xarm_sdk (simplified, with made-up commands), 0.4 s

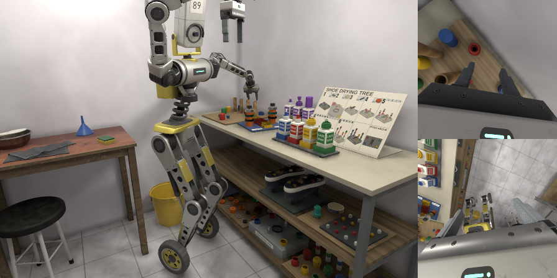R 407 -225 1291, 0 0 -100, 0 -100 0, 110. L 90 790 906, -3 47 -88, 100 7 0, 56. Base. Camera 851 -1173 1231, -49 82 -30, 86 50 -4
right.set_servo_cartesian([406.6, -225.3, 1290.8, -180.0, 0.0, 0.0])
right.set_gripper_position(850)
left.set_servo_cartesian([90.1, 789.9, 906.1, 179.9, -28.1, 94.2])
left.set_gripper_position(430)
base.move(0.0, 0.0, 0.0)

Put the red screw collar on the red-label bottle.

right.set_servo_cartesian([406.5, -225.2, 1290.8, -180.0, 0.0, 0.0])
left.set_servo_cartesian([51.2, 829.0, 886.7, 180.0, -31.2, 112.0])
